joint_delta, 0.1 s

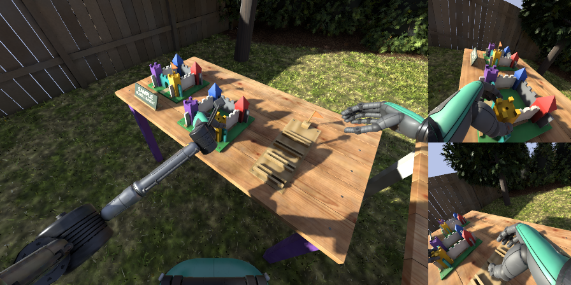R joints -29 66 36 107 109 -36 20, 498 -390 226, 30 75 -60, 94 -33 6, 50, tips 15 14 124, 21 79 125, 4 80 125, -12 80 122, -27 84 110. L joints 39 14 -50 93 -17 -65 123, 623 -7 112, 58 -54 -62, -68 -74 1, 54, tips 17 -10 126, 22 -78 126, 5 -78 126, -13 -94 122, -27 -93 107. Torso joints 224. Base. Head 0 41. Camera 147 -1 549, 64 0 -77, 0 -100 0

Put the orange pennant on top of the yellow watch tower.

R589545355425534597454482t500509500i500488500m500488500r500488500l500490500 L481541515587523453470510t498502499i500493500m500494499r500496500l500496499
